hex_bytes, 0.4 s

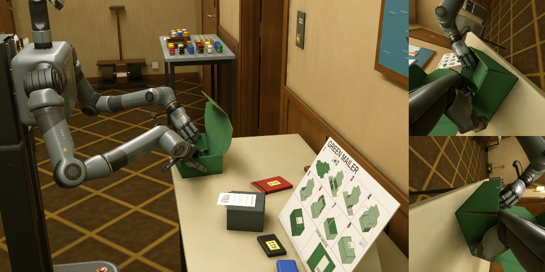R -17 776 1670, 69 71 14, -21 2 98, 4, tips 15 38 122, 25 58 123, 6 59 123, -14 59 121. L -66 746 1899, 54 84 7, -23 7 97, 48, tips 16 -16 124, 27 -84 124, 6 -77 125, -15 -77 121. Base. Camera 1605, -1 36 93, 100 2 0

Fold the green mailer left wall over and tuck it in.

800800800800800800FFF80080080080080080080080080080080080086D83D88875165B86E98A80D7A77F47F185480080083F7FD80683C801800800800
